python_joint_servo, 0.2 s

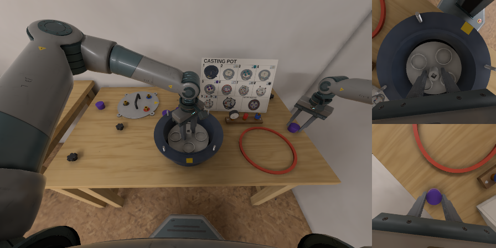R joints 98 61 -122 74 -78 67 -125, 623 -582 29, 0 0 -100, 71 70 0, 48. L joints 102 15 -111 109 -85 69 -45, 514 -1 92, 0 0 -100, -69 73 0, 46. Torso joints 642. Base. Camera 133 -1 604, 65 2 -76, 2 -100 0
right.servo_j([1.718, 1.060, -2.133, 1.285, -1.370, 1.173, -2.186])
right.gripper.move(0.048)
left.servo_j([1.772, 0.254, -1.941, 1.905, -1.488, 1.207, -0.786])
left.gripper.move(0.046)
torso.move(0.642)
base.move(0.000, 0.000, 0.000)

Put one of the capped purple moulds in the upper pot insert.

right.servo_j([1.715, 1.057, -2.132, 1.281, -1.367, 1.173, -2.189])
right.gripper.move(0.038)
